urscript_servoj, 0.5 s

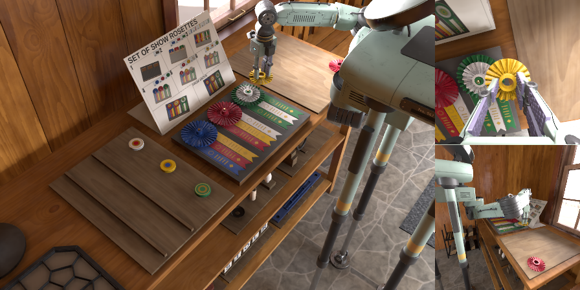R joints 74 104 -75 119 110 -96 -119, 619 -86 102, 0 0 -100, -24 -97 0, 33. Torso joints 606. Base. Camera -144 1063 1132, 45 -53 -72, -76 -65 0
servoj([1.2967, 1.8198, -1.3139, 2.0738, 1.9113, -1.6719, -2.0747])
rq_move(185)
set_torso([0.606])
set_base([0.000, 0.000, 0.0000])

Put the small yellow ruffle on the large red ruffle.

servoj([1.0098, 1.8733, -1.3337, 2.0940, 1.9481, -1.6102, -1.9176])
rq_move(195)
set_base([0.000, 0.000, 0.0001])
